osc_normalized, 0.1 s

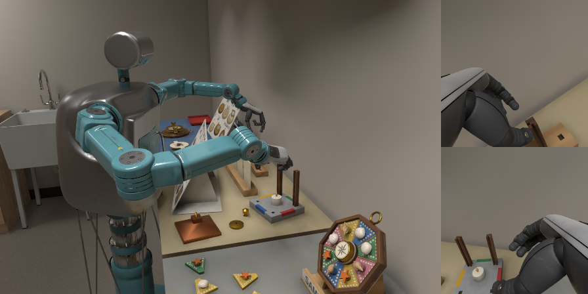R 566 -140 252, -18 68 -71, 97 25 -1, 52, tips 16 13 124, 21 80 125, 4 80 125. L 503 434 204, 9 -34 -94, -97 -25 0, 21, tips 15 -22 124, 15 -71 125, 6 -44 74. Base. Camera 566 -1136 648, -14 94 -32, 99 14 -4

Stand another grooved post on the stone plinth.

[0.000, 0.000, 0.000, 0.000, 0.000, 0.000, -0.09, 0.000, 0.000, 0.000, 0.000, 0.000, 0.000, 0.000, 0.000, 0.000, -0.003, 0.014, 0.005, 0.005, -0.011, 0.018, 0.56, 0.000, 0.000, 0.000, 0.000, 0.000, 0.000, 0.000, 0.000, 0.000, 0.000, 0.000, 0.000]
